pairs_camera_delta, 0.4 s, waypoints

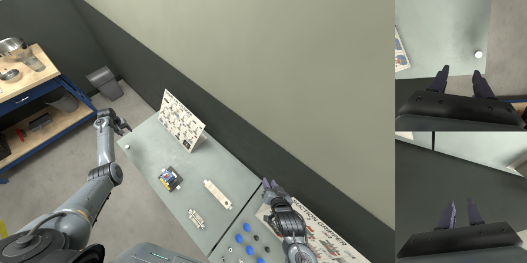R 343 246 634, 18 -30 94, -97 -23 12, 30. L -494 2 906, 0 44 90, -87 45 -22, 56. Base. Head 15 64. Camera 992, 0 -44 -90

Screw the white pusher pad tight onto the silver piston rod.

R: position x=-2 y=+2 z=+0 rotation rx=+0.0 ry=+0.0 rz=+0.0 | L: position x=-3 y=+2 z=-1 rotation rx=+0.0 ry=+0.0 rz=+0.0 | base forward=-61 left=+36 turn_left=-0.1 | head pan=+0.1 tilt=+0.0
